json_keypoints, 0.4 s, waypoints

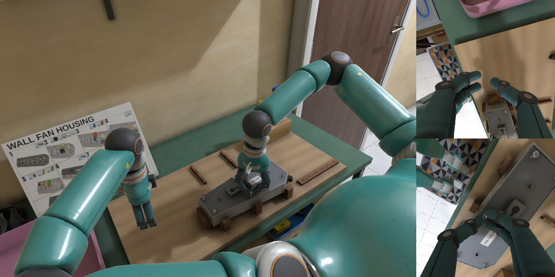R 375 30 116, 2 2 -100, 82 57 3, 3, tips 0 -12 146, 12 8 147, -12 8 146. L 415 337 174, 0 0 -100, 95 -30 0, 16, tips 0 17 146, 12 -16 147, -12 -15 146. Base. Camera -51 397 736, 70 -38 -60, -53 -85 -7
{"right": {"points": [371.8, 27.5, 236.4, 365.3, 23.5, 116.1, 383.9, 36.6, 116.8], "thumb": [0.0, -11.7, 145.6], "index": [11.5, 8.4, 147.4], "middle": [-11.5, 7.8, 146.2]}, "left": {"points": [415.2, 336.8, 294.3, 432.4, 331.5, 174.4, 398.2, 342.2, 174.3], "thumb": [0.0, 17.1, 145.5], "index": [11.5, -16.1, 147.0], "middle": [-11.5, -15.3, 146.1]}, "base": [0.0, 0.0, 0.000]}

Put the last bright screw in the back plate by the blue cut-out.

{"right": {"points": [371.5, 26.9, 230.5, 366.1, 23.7, 110.2, 382.5, 35.2, 110.8], "thumb": [0.0, -9.7, 145.4], "index": [11.5, 6.0, 146.6], "middle": [-11.5, 8.0, 146.1]}, "left": {"points": [415.2, 336.8, 294.3, 432.8, 331.3, 174.3, 397.9, 342.3, 174.3], "thumb": [0.0, 17.4, 145.8], "middle": [-11.5, -16.2, 146.2]}, "base": [-0.2, -0.1, 0.000]}
